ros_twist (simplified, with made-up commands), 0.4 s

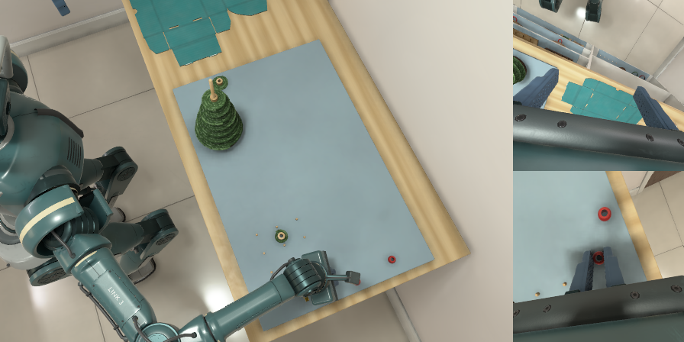R 469 -625 30, 41 -18 -90, -40 -92 0, 16. L 288 209 345, 0 0 -100, 0 100 0, 110. Base. Camera 259 -613 1116, 19 27 -94, 82 -58 0

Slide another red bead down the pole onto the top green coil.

right_twist: {linear: {x: -0.006, y: 0.129, z: 0.100}, angular: {x: 0.00, y: 0.00, z: 0.00}}
right_gripper: {position: 0.000}
left_twist: {linear: {x: 0.000, y: 0.000, z: 0.000}, angular: {x: 0.00, y: 0.00, z: 0.00}}
left_gripper: {position: 0.110}
cmd_vel: {linear: {x: 0.000, y: 0.000}, angular: {z: 0.000}}
